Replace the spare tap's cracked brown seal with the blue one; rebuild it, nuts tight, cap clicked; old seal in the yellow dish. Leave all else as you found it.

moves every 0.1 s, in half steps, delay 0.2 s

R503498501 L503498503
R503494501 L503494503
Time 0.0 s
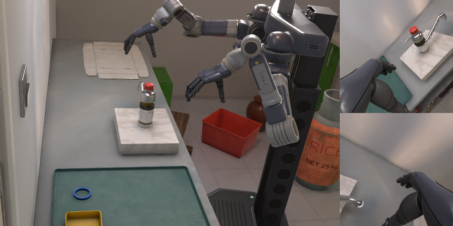C528 R486661676500600500400500504096t515488623i521606624m504606625r487607622l472604602e542644739 L549660581500600500600500496096t515512623i521394624m504394625r487393622l472396602e613671556

R503486503e500486500 L501484502e498486501
R503472503e500472500 L501472502e498472501
R502458504e499462498 L503460503e497462499
R503450501e498456496 L503448503e491454495
R503448501e498454496 L503448501e490452497
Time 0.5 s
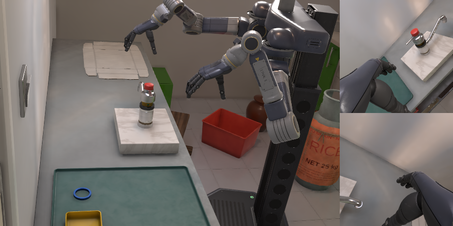C528 R486656676500600500400500504096t515488623i521606624m504606625r487607622l472604602e542641739 L549656581500600500600500496096t515512623i521394624m504394625r487393622l472396602e613668556

R503456501e499458498 L503456501e497458499
R502460504e500460500 L503460501e501460502
R503456503e500458500 L503456503e498458501
R503456503e500458500 L503456503e498458501
R503456503e500458500 L503456503e496458500
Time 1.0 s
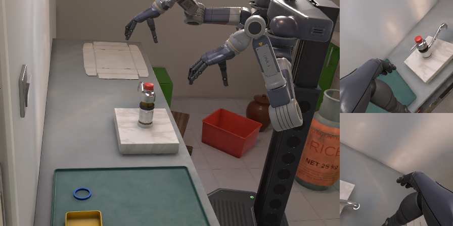C528 R486644676500600500400500504096t515488623i521606624m504606625r487607622l472604602e542629739 L549643581500600500600500496096t515512623i521394624m504394625r487393622l472396602e612655555

R502458504e500460500 L503458501e498460501
R501460502e500460500 L501458502e502458499
R503458501e499458498 L501458502e500458500
R503458503e499458498 L503458503e498460501
R503464503e500462500 L503464503e505462502
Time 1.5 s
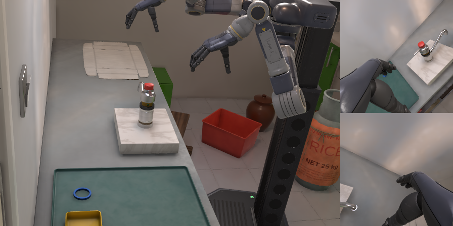C528 R486632676500600500400500504096t515488623i521606624m504606625r487607622l472604602e542617739 L549631581500600500600500496096t515512623i521394624m504394625r487393622l472396602e612644555

R503476503e501472502 L503476503e509474505
hold
hold
hold
hold
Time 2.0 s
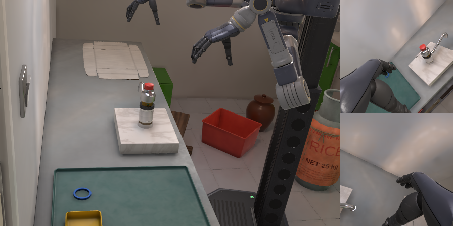C528 R486626676500600500400500504096t515488623i521606624m504606625r487607622l472604602e542609739 L549625581500600500600500497096t515512623i521394624m504394625r487393622l472396602e613636556

hold
L503496503 B500501500
B500505499
B500514498
B499524497
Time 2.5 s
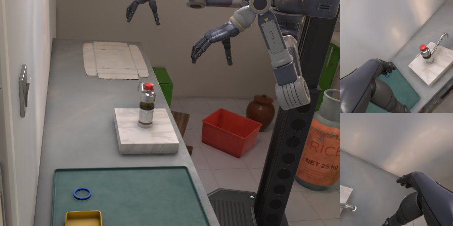C528 R486626676500600500400500504096t515488623i521606624m504606625r487607622l472604602e542609739 L549625581500600500600500496096t515512623i521394624m504394625r487393622l472396602e613636556

B499533497
B499540496
B499547495
B498552494
B498556494
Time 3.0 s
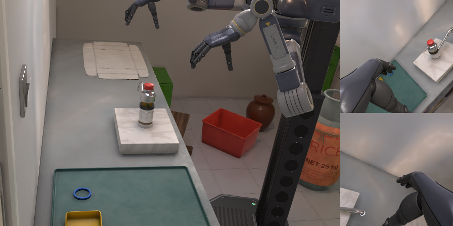C528 R486626661500600500400500505096t515488623i521606624m504606625r487607622l472604602e542609726 L547625566500600500600500495096t515512623i521394624m504394625r487393622l472396602e612636542

B499558493
B499559493
B499559493
B499557494
B499552494
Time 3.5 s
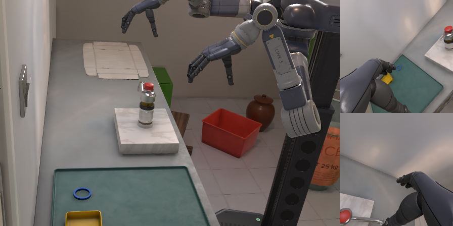C528 R485626630500600500400500508096t515488623i521606624m504606625r487607622l472604602e543609692 L544625533500600500600500492096t515512623i521394624m504394625r487393622l472396602e607636506

B498547495
B498541496
B499534496
B500525497
B500516498
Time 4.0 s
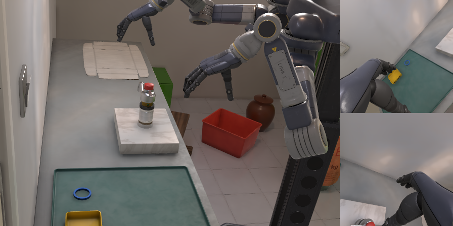C528 R484626610500600500400500509096t515488623i521606624m504606625r487607622l472604602e544609673 L541625512500600500600500491096t515512623i521394624m504394625r487393622l472396602e604636485

hold
hold
hold
hold
R502498495
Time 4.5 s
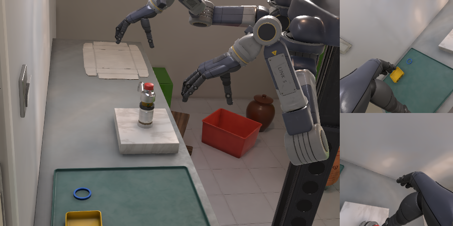C528 R483626606500600500400500510096t515488623i521606624m504606625r487607622l472604602e543609666 L540625508500600500600500490096t515512623i521394624m504394625r487393622l472396602e603636477

hold
hold
hold
hold
R504498505
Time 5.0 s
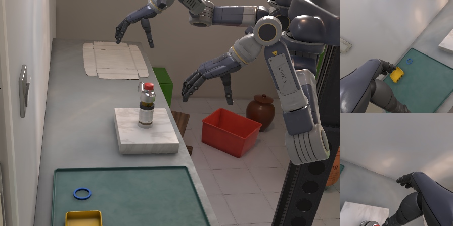C528 R483626605500600500400500510096t515488623i521606624m504606625r487607622l472604602e543609665 L540625506500600500600500490096t515512623i521394624m504394625r487393622l472396602e603636478

L503500501
L501506497500498500500
L498514496502496499500
L495520498502496499500e498522512
L493528499502494499500e499532518
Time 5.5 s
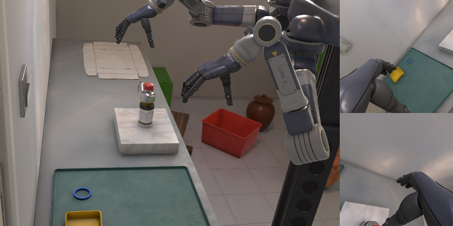C528 R483626605500600500400500510096t515488623i521606624m504606625r487607622l472604602e543609665 L540626506500600500600500491096t515512623i521394624m504394625r487393622l472396602e603637478

L493536499502492499500e501538523
L492544497502492499500e504542526
L491550499502490499500e505546533
R503498501 L490556502502490499500e505550539
L492560506501490497500e506554545
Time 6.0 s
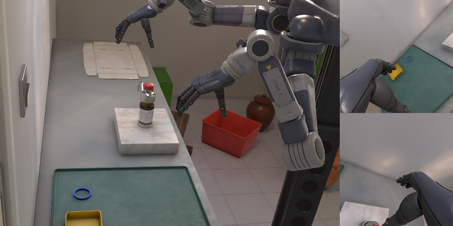C528 R483626605500600500400500510096t515488623i521606624m504606625r487607622l472604602e543609665 L537636505501600503600499498096t515512623i521394624m504394625r487393622l472396602e604645483

L492566512501490497500e507556553
L492568518501490497500e508556562
L495568524501490497500e508556568
L497566529499492498500e509552574
L497564536498492496500e509548579
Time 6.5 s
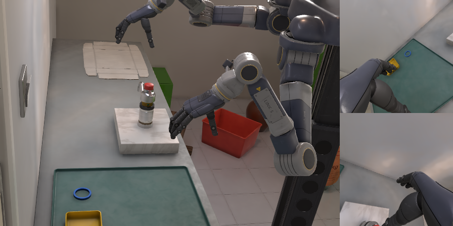C528 R483626605500600500400500510096t515488623i521606624m504606625r487607622l472604602e543609665 L534654508504600505600496507096t515512623i521394624m504394625r487393622l472396602e606660497

L500560541498494496500e509544585
L501554549497496499500e509540589
L501548554497494499500e508534594
L502540558e508526594
L503530559498498501500e508518594
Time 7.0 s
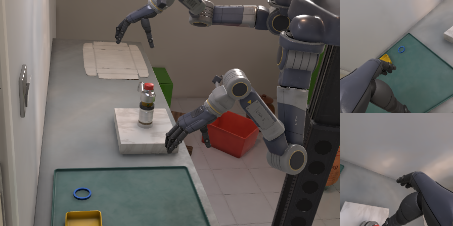C528 R483626605500600500400500510096t515488623i521606624m504606625r487607622l472604602e543609665 L533671518506600505599494514096t515512623i521394624m504394625r487393622l472396602e609673519

L502522558496496502500e508510594
L504514557e508504592
L503506555496498502500e506498588
L504500552497498503500e506492584
L505492548497496503500e506488578
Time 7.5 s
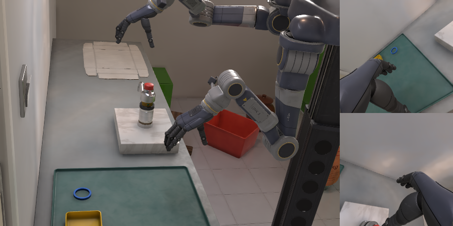C528 R483626605500600500400500510096t515488623i521606624m504606625r487607622l472604602e543609665 L533678534505600503598494517096t515512623i521394624m504394625r487393622l472396602e611677546

L505488543e504484572
L503486538499498503500e501480566
L503484533500498504500e504480561
L505484528499496503500e502482553
L505484522499496503500e499482546
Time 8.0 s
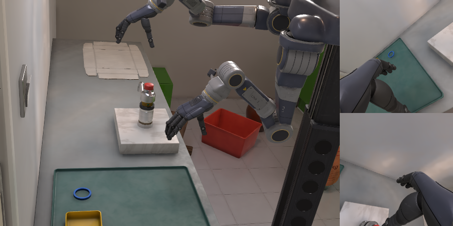C528 R483626605500600500400500510096t515488623i521606624m504606625r487607622l472604602e543609665 L533675546503600501598497519096t515512623i521394624m504394625r487393622l472396602e612673568

L505484517e499482539
L503486514499498503500e500484532
L504490509e499488524
L503494507e498492516
L503496503e499494507
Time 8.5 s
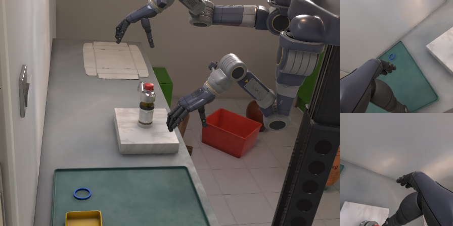C528 R483626605500600500400500510096t515488623i521606624m504606625r487607622l472604602e543609665 L533671551500600500598500522096t515512623i521394624m504394625r487393622l472396602e613669580

hold
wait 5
L504500498
hold
L504498500
hold
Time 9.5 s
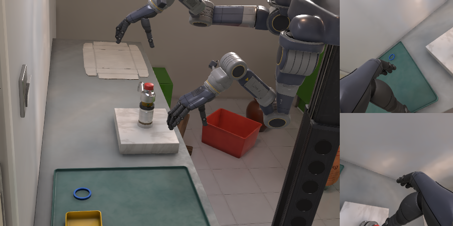C528 R483626605500600500400500510096t515488623i521606624m504606625r487607622l472604602e543609665 L534671552500600500598500522096t515512623i521394624m504394625r487393622l472396602e613667582

hold
L502500499
Li501500500r500505501
Lm501500500r500528499l501515506
Li502500500m502500500r501559478l505546502
Lr502557452l507562477
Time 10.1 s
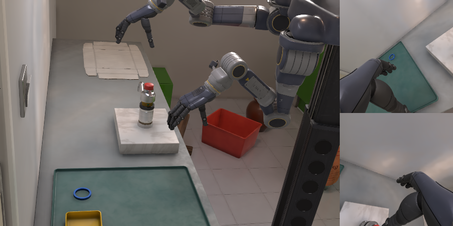C528 R483626605500600500400500510096t515488623i521606624m504606625r487607622l472604602e543609665 L534670552500600500598500522096t515512623i522395624m504394625r487397622l472396603e613667582

Lr503531449l505544453
Ll502515461
Ll500500480
hold
Lr500500499l501500498
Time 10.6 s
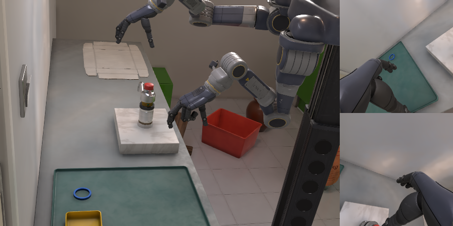C528 R483626605500600500400500510096t515488623i521606624m504606625r487607622l472604602e543609665 L534670552500600500598500522096t515512623i523394624m506394625r490460568l478461564e613667582

Ri501500500r500495501 Ll501500499
Rm501500500r500472499l501485506
Ri502500500m502500500r501441477l505454502
Rr502443452l507438477
Rr504470449l505456453
Rl502485461
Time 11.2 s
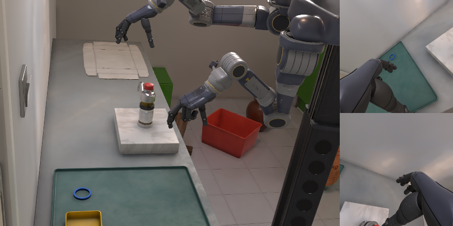C528 R483626605500600500400500510096t515488623i522605624m505606625r486570618l473582609e543609665 L534670552500600500598500522096t515512623i523394624m506394625r490460566l479461560e613667582

Rl501500480
hold
R504504505501498502500t500506501i500490501m500493500r500500499l501500497 L500496506t500494501i500510501m500507500
R509516518500494504500t500512501i500485501m500488500 L491490521t500488501i500515501m500512500
R514534540499488507500t500512501i500487500m500488500 L479480543t500488501i501513500m500512500
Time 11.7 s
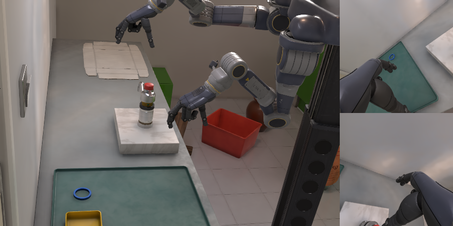C528 R483626605500600500400500510096t515488623i523606624m506606625r490540567l479539561e543609665 L534670552500600500598500522096t515512623i523394624m506394625r490460566l479461560e613667582

R520554565497480510500t500513500i501489500m500488500 L466468570t500487500i501511500m500512500
R525570583496472512500t500512500i501488500m500488500 L456462592t500488500i500512500m500512500
R531578591495470515500t500512500i500489500m500488500e590592608 L448462606t500488500i500511500m500512500
R534582594496468517500t500505500i500495500m500490500e610592600 L446470611t500495500i500505500m500510500
R534582592496468517500t500504500i500497500m501495500e627592582 L444482612t500496500i500503500m500505500
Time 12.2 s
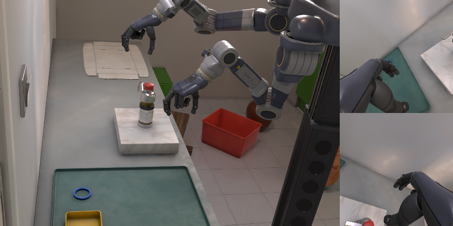C528 R487640620491600497401491492060t515508624i524582625m506585625r490540566l479539560e557628688 L525663569501600500598499522060t515492624i524418625m506415625r490460566l479461560e606659594

R533582590496468517500t500503500m501497500e636586559 L444494612t500497500m500503500
R533582590496468517500t500504500m500499500e640574540 L442502610t500496500i500501500
R530582589496470517500t500506499i499496499m500496499e631560524 L443506608t500494499i500504499m500504499r500500499l500500499
R527576586495472515500t500501500i499500500m500499500 L447506602t500499500i499500500m501500500r501500500
R522564575497476514500i500501500 L454504588i500499500
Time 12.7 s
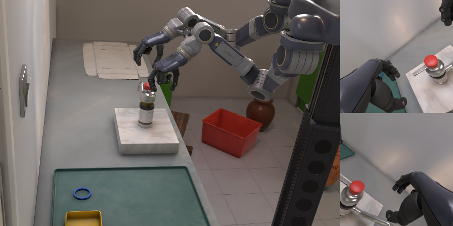C528 R495660643479597489409476466048t515515624i524577625m507578625r490540566l479539560e586647702 L510660597501600499598500522048t515485624i524423625m506422625r490460566l479461560e601650602

R518546553500482511500t500499500 L469504560t500501500
R512528530500488506500m500501500 L482504535
R506512510 L495502513r499500500
hold
L503500497
